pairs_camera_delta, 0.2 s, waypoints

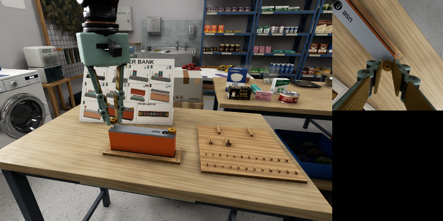R -170 16 550, -1 92 40, -85 20 -48, 22. Base. Camera 363, 1 -92 -40

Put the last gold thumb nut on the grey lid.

position x=+0 y=+0 z=+0 rotation rx=+0.0 ry=-0.1 rz=+0.0 grip=-22 | base forward=+0 left=+0 turn_left=+0.0
